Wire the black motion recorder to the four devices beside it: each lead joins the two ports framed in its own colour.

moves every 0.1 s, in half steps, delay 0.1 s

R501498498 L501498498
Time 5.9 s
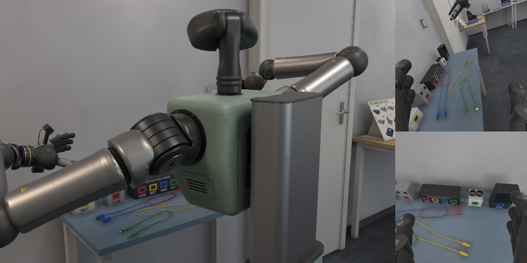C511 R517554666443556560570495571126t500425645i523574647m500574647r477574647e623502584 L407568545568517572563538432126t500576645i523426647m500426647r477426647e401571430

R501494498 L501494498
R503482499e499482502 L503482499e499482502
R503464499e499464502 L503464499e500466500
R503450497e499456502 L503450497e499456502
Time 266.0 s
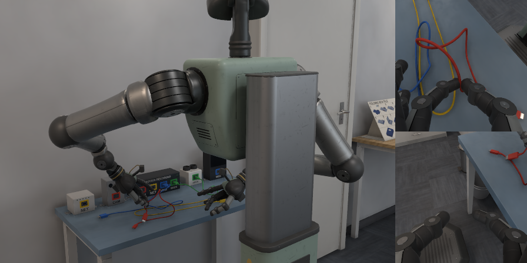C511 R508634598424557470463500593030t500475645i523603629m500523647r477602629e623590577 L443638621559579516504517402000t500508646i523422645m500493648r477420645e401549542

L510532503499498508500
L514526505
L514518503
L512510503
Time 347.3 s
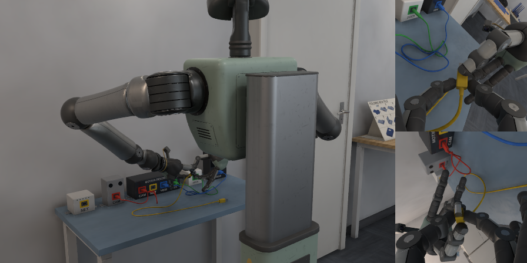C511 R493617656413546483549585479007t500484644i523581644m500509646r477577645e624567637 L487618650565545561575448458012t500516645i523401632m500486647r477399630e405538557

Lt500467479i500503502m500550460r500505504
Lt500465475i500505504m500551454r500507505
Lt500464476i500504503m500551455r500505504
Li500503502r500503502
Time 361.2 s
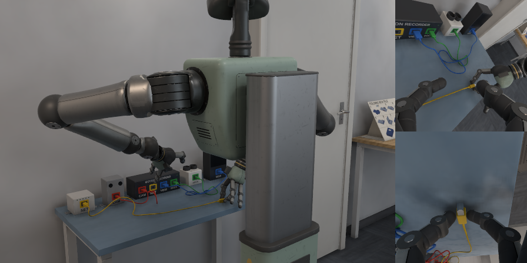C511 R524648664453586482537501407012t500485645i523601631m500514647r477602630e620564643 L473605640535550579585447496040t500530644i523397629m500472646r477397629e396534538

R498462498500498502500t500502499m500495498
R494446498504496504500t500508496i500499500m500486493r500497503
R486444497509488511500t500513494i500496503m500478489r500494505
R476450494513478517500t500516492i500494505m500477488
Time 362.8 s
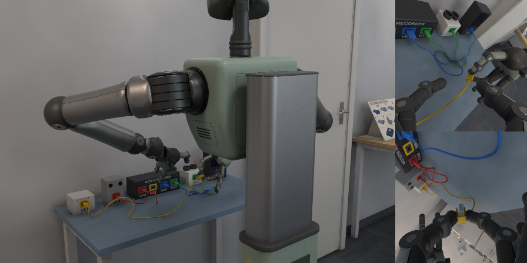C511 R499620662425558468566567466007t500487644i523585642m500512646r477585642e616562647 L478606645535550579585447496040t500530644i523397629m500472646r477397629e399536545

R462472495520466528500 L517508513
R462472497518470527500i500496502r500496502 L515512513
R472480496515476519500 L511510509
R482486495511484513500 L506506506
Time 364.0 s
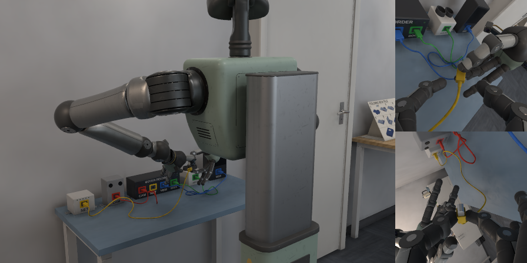C511 R490612662424546455553585497007t500487644i523578645m500512646r477577645e606564652 L483611652538549579586450489037t500529644i523397629m500474646r477397629e403541553

L509514513502504502500t500496500m500504500
L508508507t500496500m500504500
Lm500504500
Lt500496500m500504500
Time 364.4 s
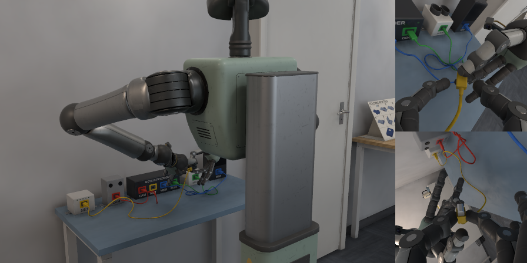C511 R490612662424546455553585497007t500487644i523578645m500512646r477578645e606563652 L485615655539548578586452486028t500524644i523397629m500478646r477397629e405543555

Lm500504501
Lt500497501m500504501
Lt500497501m500505500
Lt500496501m500506500
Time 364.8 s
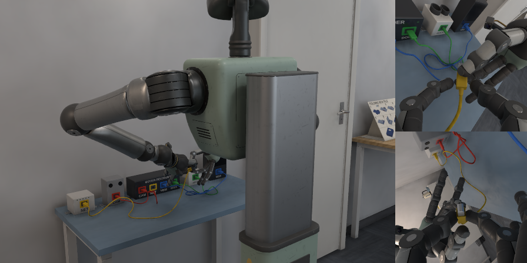C511 R490612662424546455553585497007t500487644i523578645m500512646r477578645e606563652 L485615655539548578586451487019t500521645i523397629m500483647r477397629e405542555

Lt500495500m500506500
Lt500494500m500506500
Lt500494500m500501500
Lt500493497i500501501m500512494
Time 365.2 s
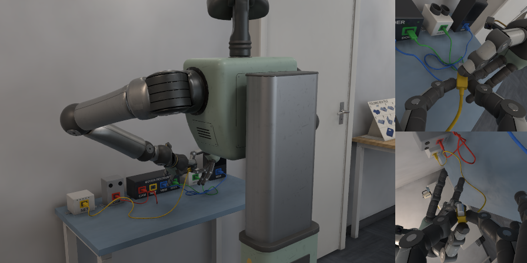C511 R490612662424546455553585497007t500487644i523578645m500512646r477578645e606563652 L485615655539548578586451487012t500516646i523397629m500487648r477397629e405542555

Lt500479489i500505504m500535479r500503502
Lt500467478i500506505m500550459r500506505
Lt500463474i500506505m500552453r500506505
Lt500464475i500506505r500506505
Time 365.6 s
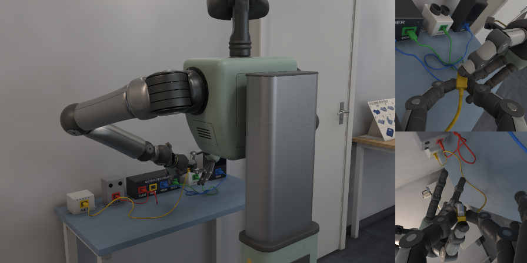C511 R490612661424546455553585497007t500487644i523578645m500512646r477578645e606564652 L485615655539548578586452487007t500514644i523403633m500488646r477402633e405543555

Lt500465476i500506505r500506505
Rt500508497m500487495 Li500507505r500507505
Rt500501500m500499500 Li500507504r500507505
Rt500499500m500501500 Li500507504
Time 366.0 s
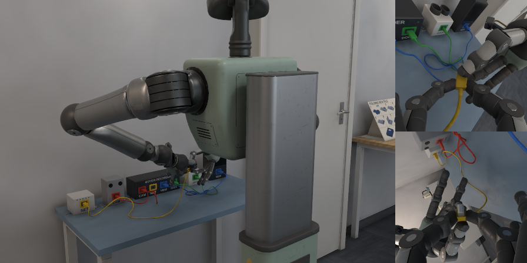C511 R490612661424546455553585497008t500486645i523578645m500512647r477578645e606564652 L485615655539549578586452487007t500513644i523410639m500488646r477409639e405543555

Li500507504r500504503
Rt500499499m500500499 Lt500466477i500507504r500502501
Rm500501499
Rt500496500m500504500 Li500505502r500499499
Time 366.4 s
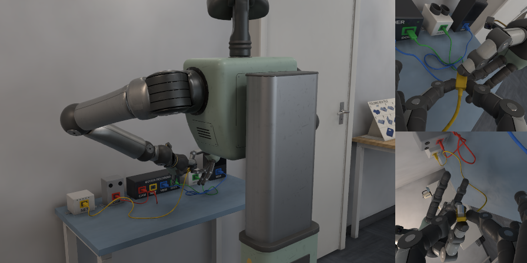C511 R490612662424546455553585497012t500484645i523578645m500514646r477578645e606563652 L485615655539548578586451487007t500513644i523418643m500488646r477415643e405543555

Rt500491500i500512493m500508500r500512494
Rt500488500i500514492m500511500r500517491
Ri500514492m500509500r500518489 Li500502501
Rt500494500i500513491r500512491
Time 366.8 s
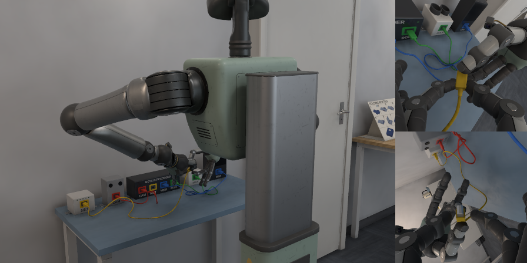C511 R490612662424546455553585497031t500475645i523591638m500524646r477592637e606563652 L485614655539548578586451487007t500513644i523421645m500488646r477416643e405542555

Ri500511492r500509493
Ri500508493r500506495
Rr500504496
R502496498i500502498
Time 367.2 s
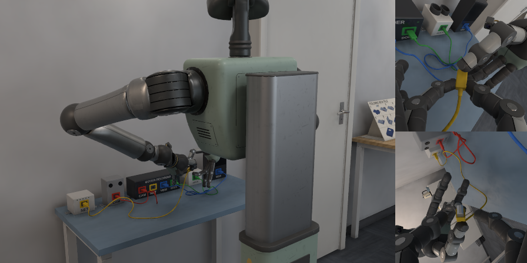C511 R490612662424546455553585497036t500472645i523599632m500526646r477600631e606563652 L485614655539548578586451487007t500513644i523423645m500488646r477416643e405542555

R508490503i500502498r500503497
R519480509r500504496
R535466517r500504496
R541462521496504498500
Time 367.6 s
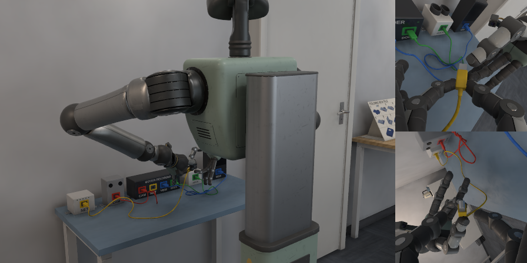C511 R494609664424546455553585497036t500472645i523598633m500526646r477599632e609560652 L485615655539548578586451487007t500513644i523423645m500488646r477416643e405542555

R537468521488512493500i500503498 L496498498500496502500
R527482512473524482500 L492498499500492504500
R517492507456540471500i500504496r500504496e519508483 L486498501497488508500
R512500505442552466500i500503497 L480498502497482512500
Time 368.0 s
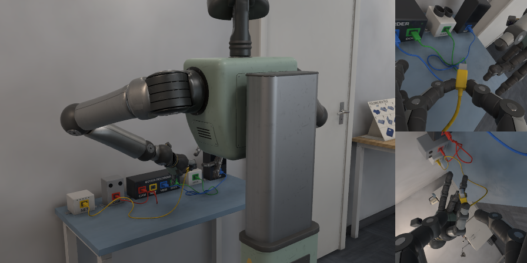C511 R500604668422548460560574471036t500472645i523600631m500526646r477598633e615558650 L483615655533550580588454492007t500513644i523423645m500488646r477416643e405542556

R510504503438558465500 L476500504495478514500e507488519
R510504505436560465500 L472500504495474518500e510490523
R510506505434562469500r500504496 L465502507494468522500
R510506505432564471500 L463506509492464521500
